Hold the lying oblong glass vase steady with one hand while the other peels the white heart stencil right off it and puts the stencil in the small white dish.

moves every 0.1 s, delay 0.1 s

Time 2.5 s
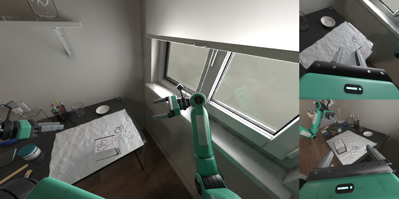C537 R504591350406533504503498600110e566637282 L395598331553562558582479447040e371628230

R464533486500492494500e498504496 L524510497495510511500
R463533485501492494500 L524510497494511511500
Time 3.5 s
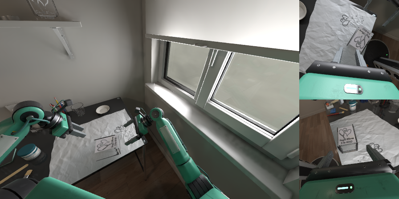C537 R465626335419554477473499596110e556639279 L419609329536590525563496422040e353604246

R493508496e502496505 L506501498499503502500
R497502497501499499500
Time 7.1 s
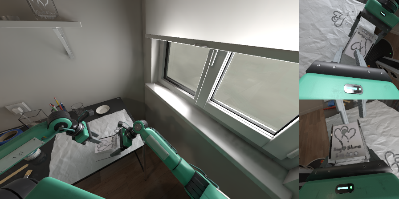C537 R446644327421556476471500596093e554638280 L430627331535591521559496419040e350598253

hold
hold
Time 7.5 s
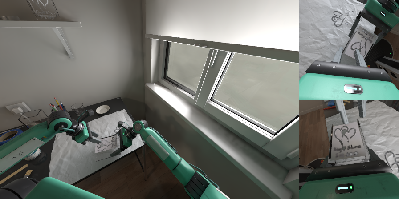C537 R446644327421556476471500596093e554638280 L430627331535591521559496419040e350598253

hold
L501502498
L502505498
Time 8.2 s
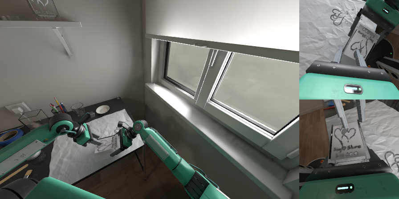C537 R446644327421556476471500596093e554638280 L431630331535591522559496419040e350599252

L501504499500499500500
hold
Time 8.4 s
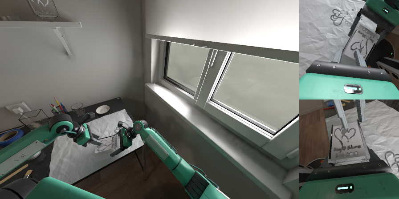C537 R445644328421556476471500596093e554638280 L430631331535591522559497419040e350599252

hold
L500503499499500500460
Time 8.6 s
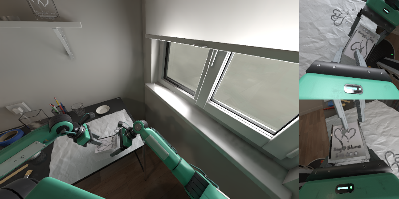C537 R445644328421556476471500596093e554638280 L430630331534591523560498420040e350600251

hold
hold
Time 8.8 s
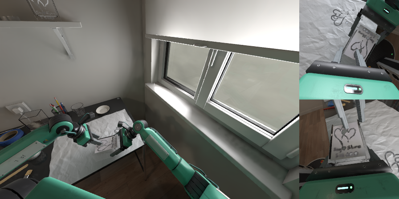C537 R445644328421556476471500596093e554638280 L430630331534591523560498420029e350600251

R500499500500500500500
hold
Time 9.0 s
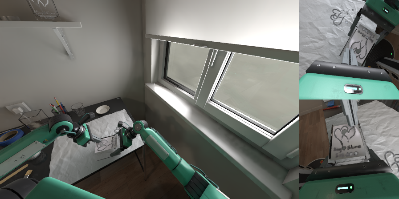C537 R445644328421556476471500596093e554638280 L430630330535591522560497420003e350600251

hold
hold
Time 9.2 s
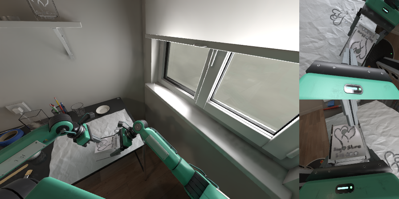C537 R445644328421556476471500596093e554638280 L430630330535591522559497420003e350600251

hold
hold
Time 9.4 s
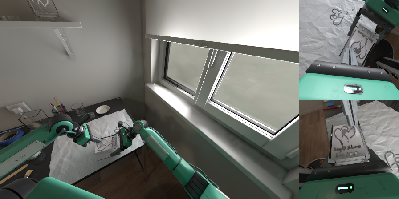C537 R445644328421556476471500596093e554638280 L431630330535591522559496420003e350600251

hold
hold
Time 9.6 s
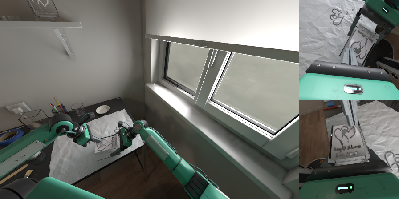C537 R445644328421556476471500596093e554638280 L431630330535591522559496420003e350600252

L501502500
L502500500
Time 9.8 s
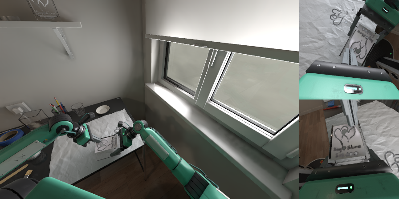C537 R445644328420556476471500596093e554638280 L431630330535591522559496420002e350600252

L504497500
L506494500
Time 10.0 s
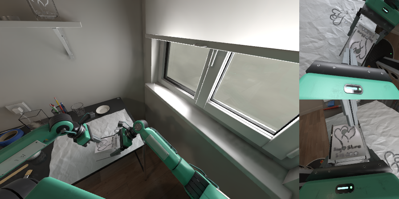C537 R446644328420555476471500596093e554638280 L431630330534591521560496420002e350599252

L509490501
L513488502
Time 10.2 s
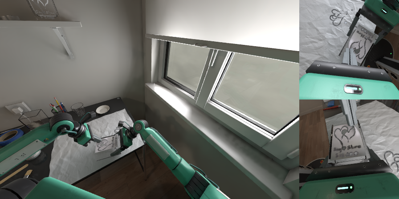C537 R446643328420555476471500596093e555638280 L432629330534592521560497420002e350598253

L517487503
L519487505
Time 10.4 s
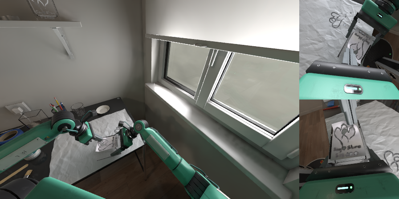C537 R446644328420556476471500596093e555638280 L435627331534592521560497420001e349596257

L519487506
L519486505e495465530
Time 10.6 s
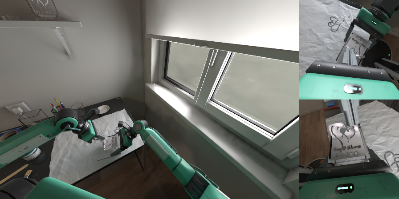C537 R446644328420556476471500596093e554638280 L439624332534591521560497420001e348592262

L519485504
L518483504
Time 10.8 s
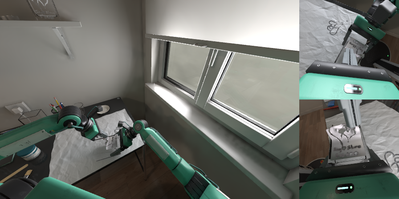C537 R446643328421556476471500596093e554638280 L443622333534591522560497420001e347584269

L515480504
L512476504
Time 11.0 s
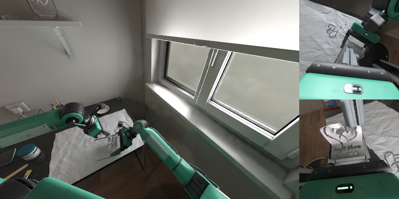C537 R446643327420556476471500596093e554638280 L446618334534591522560497420001e347573275

L508473503
L505471503
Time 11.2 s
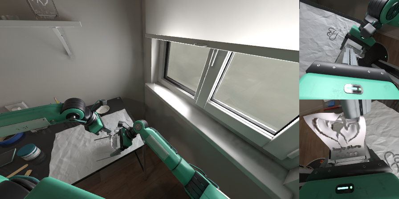C537 R446643327420556476471500596093e554638280 L448613335534591522560497420001e347560280

R500499498 L501469502
L498469502
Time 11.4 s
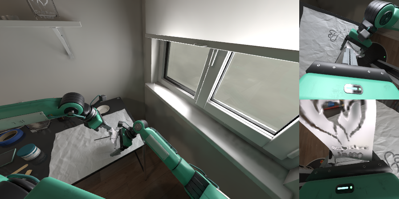C537 R445643327421556476471500596093e554638280 L449607336534591522560497420001e348554281

L497477501
L498485500
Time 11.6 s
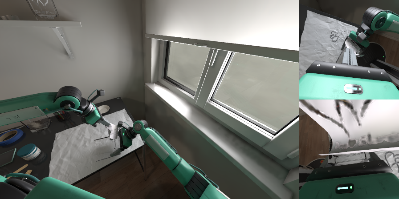C537 R445643327421556476470500596093e554638280 L448601337535591522560497420001e348554281

L500492499
hold
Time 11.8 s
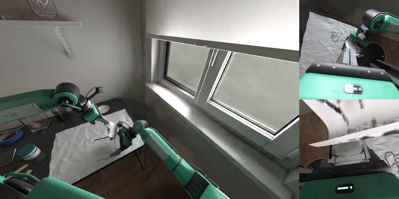C537 R445643327421556475470500596093e554638280 L448598337535591522560497420001e348554280

hold
hold
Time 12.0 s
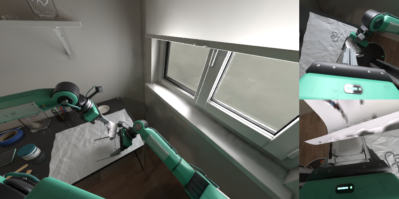C537 R445643327421556475470500596093e554638280 L448598337535591522560497420001e348553280

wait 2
L500500499
hold
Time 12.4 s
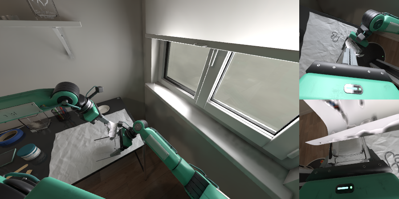C537 R445643327421556475470500596093e554638280 L448598337535591522560497420001e348553280

hold
hold
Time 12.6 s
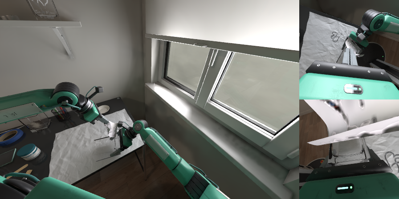C537 R445643327421556475470500596093e554638280 L448598337535591522560497420001e348554280

R501499499500500500517 L496499505500498500500
L490499513500495500500
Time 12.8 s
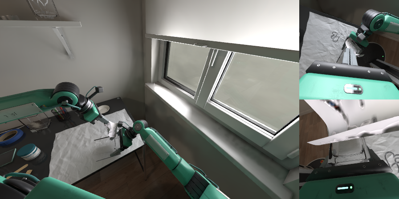C537 R445643327421556475470500596093e554638280 L447598337535591522560497420001e348554280

L481499525501492500500
L474499535502489500500
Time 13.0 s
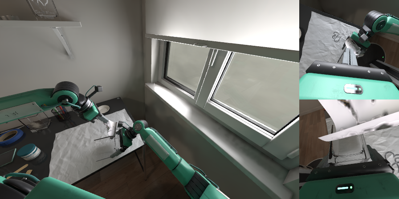C537 R445643327420555475470500596110e554638280 L445598340534591523562496422001e347555280

L469502542502486500500
R501498499 L468506543502485501500
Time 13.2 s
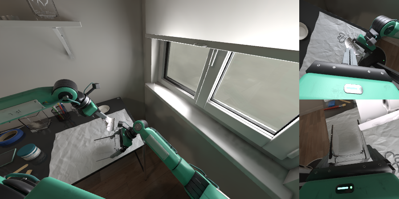C537 R446643327421556475470500596110e554638280 L440598347532591526568497427001e347559280

R505496500 L467511544502484501500
R511492502 L467514544502484500500
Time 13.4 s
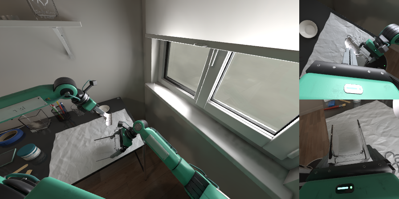C537 R446643327421556475470500596110e554638280 L433600357529591530576497435001e347558280

R519486505 L467516544502484500500
R526481507 L468516543502485501500
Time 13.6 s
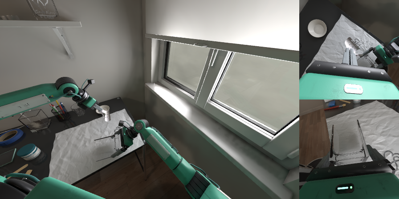C537 R448642328421556475470500596110e556638280 L426603367526590534583498444001e348554281

R532477508 L468517543502485501500
R534476509 L468517543503485501500
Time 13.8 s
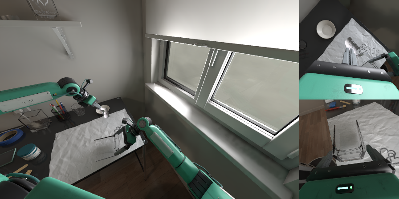C537 R453638330421556476470500596110e559637281 L419607376521590538589498454001e350546283

R533476509 L468517543503485500500
R529479508 L469516542502485500500
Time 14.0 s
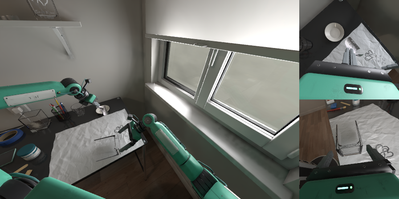C537 R460633332421556476471500596110e564636283 L411611386516590541593499464001e352540288

R522484506 L470516540502485500500
R514489503 L473514538502487500500
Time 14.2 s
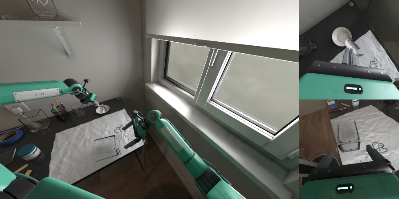C537 R467629334421556476471500596110e567635284 L404615395512589543597499474001e356535293

R507495500 L479510528502490500500
L487506517502493500500
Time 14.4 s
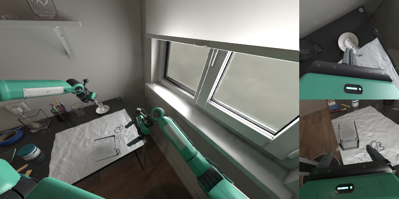C537 R470626335421556476471500596110e569634284 L398618403508589545599500484001e360533299

L495502507
hold
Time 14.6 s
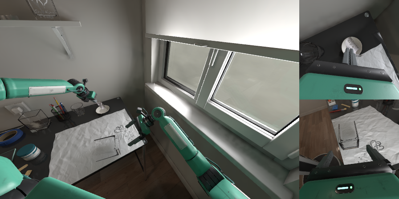C537 R470626334421556475471500596110e569634284 L395620407505588547599500490001e362533302

R500499499 L501498499
hold
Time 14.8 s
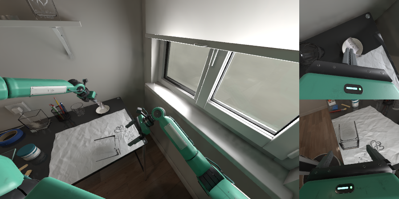C537 R470626335421556475471500596110e569634284 L394620408505588547600500490001e362533303

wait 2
R501499499
L500498498
hold
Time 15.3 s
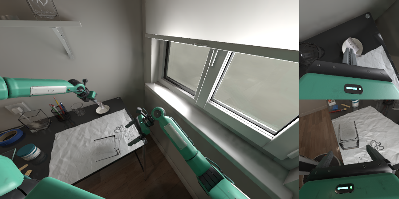C537 R470626335421556475470500596110e569634285 L394620408505588547600500490001e362533302

hold
L501498499
hold
L501501499
